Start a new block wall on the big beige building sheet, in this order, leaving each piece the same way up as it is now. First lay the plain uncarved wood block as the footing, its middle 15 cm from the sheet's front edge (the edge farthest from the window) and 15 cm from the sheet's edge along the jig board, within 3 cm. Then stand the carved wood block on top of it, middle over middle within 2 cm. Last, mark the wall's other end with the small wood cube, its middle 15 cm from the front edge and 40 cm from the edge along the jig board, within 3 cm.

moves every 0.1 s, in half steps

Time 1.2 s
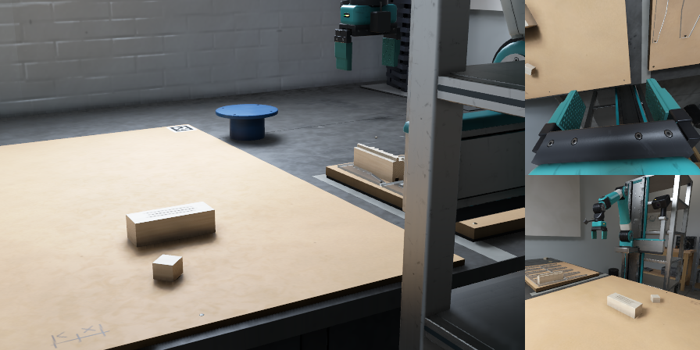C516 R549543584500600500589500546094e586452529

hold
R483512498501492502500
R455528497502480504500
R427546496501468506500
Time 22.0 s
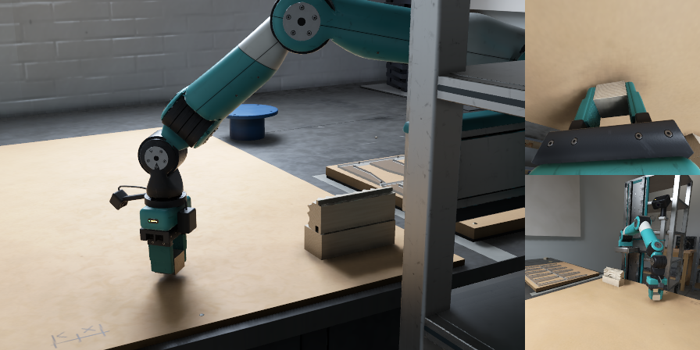C516 R459619528500600500531500595039e517514519

R577474508
R596486509
R593498508
R574508506
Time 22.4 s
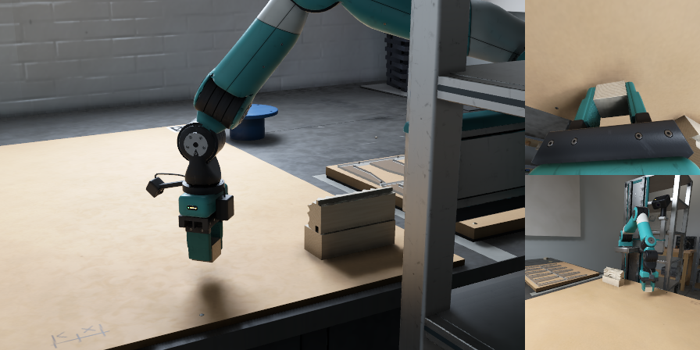C516 R477614529500600500531500595039e522500521

R552512504
R526508502
hold
hold
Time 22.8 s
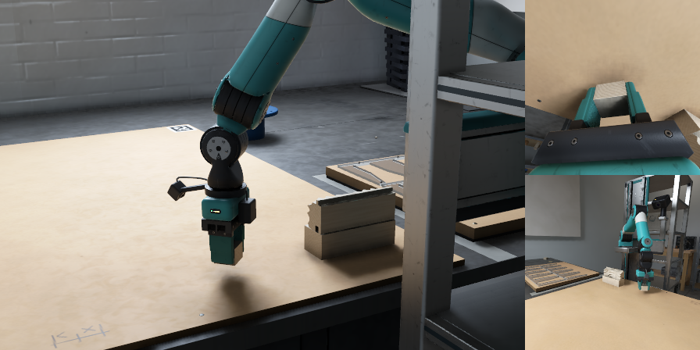C516 R484616530500600500531500595039e523498522

hold
R500516500
R500532500
R500534500
R500524500
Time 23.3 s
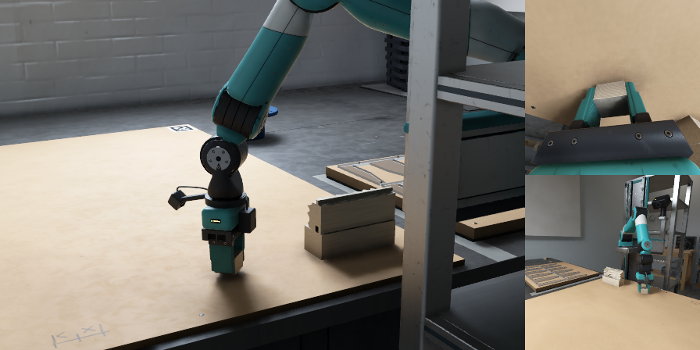C516 R484621530501600500531500595039e521502522

hold
R500504500500500500540
R500502500500500500540
R500500500500500500540
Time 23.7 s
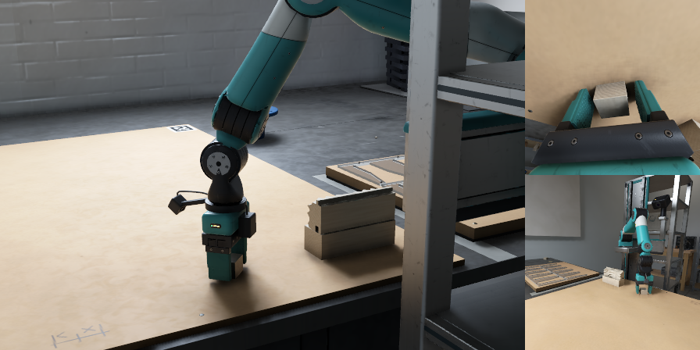C516 R484622530500600500531500595075e521504523

hold
hold
R500500500
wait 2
R500468500
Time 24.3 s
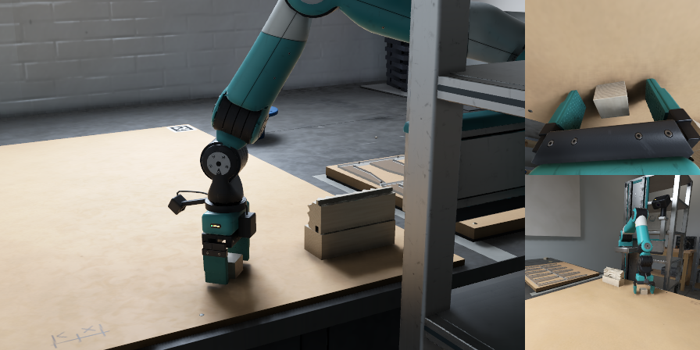C516 R484622530501600500531500595094e521503523

R500432500
R500404500
R500398500
R500406500
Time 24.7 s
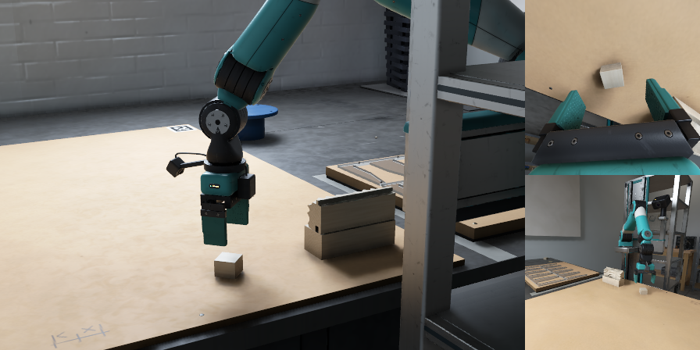C516 R484603530500600500531500595094e527490521

R500422500
R500456500
R500484500
hold
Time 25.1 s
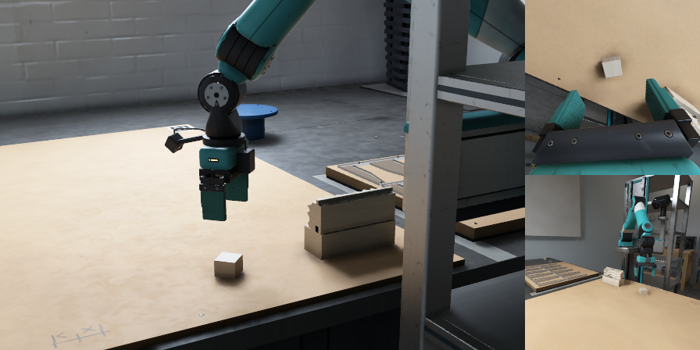C516 R484594530500600500531500595094e532483520

hold
hold
hold
hold
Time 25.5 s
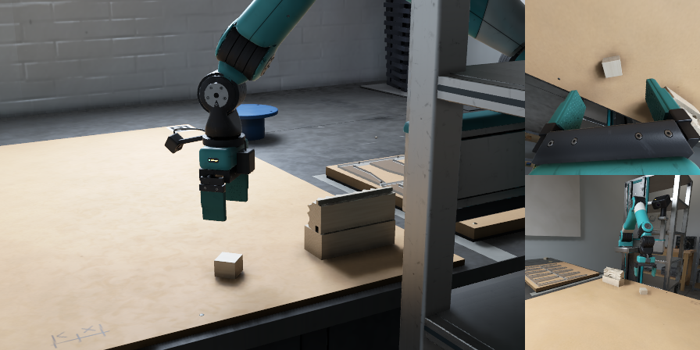C516 R484595530500600500531500595094e532483520

hold
hold
hold
hold
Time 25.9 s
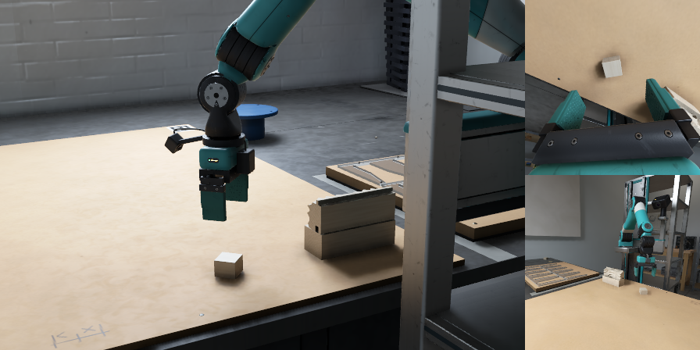C516 R484595530500600500531500595094e532483520

done
